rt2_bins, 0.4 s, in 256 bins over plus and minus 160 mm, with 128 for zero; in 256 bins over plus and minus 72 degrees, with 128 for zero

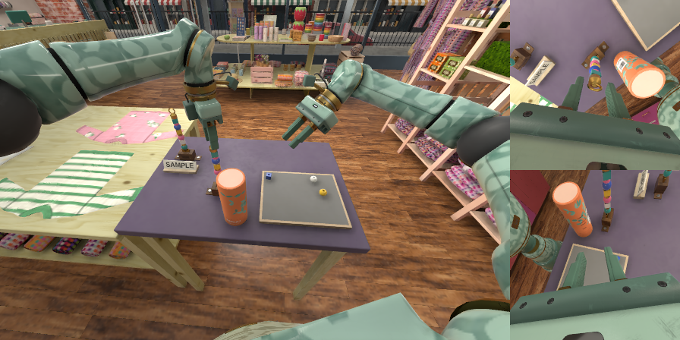R 502 -214 1184, -9 71 -70, 99 14 1, 32. L 532 7 1196, -1 0 -100, -97 -26 0, 38. Base. Camera 118 -19 1471, 70 -16 -70, -23 -97 0

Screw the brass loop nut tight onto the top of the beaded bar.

0 128 128 128 128 128 128 181 128 127 128 128 128 210 167 128 128 128
